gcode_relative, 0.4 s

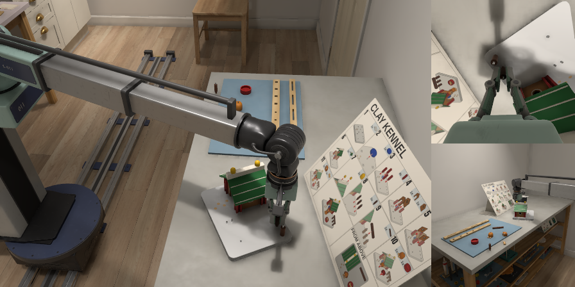R 989 -399 49, -1 -8 -100, -100 5 0, 11. Camera 936 -1012 826, -12 74 -66, 99 12 -4

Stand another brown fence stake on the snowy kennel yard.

G91 G1 X0.1 Y0.0 Z-4.5 A0.0 B0.0 C0.0 S7.2
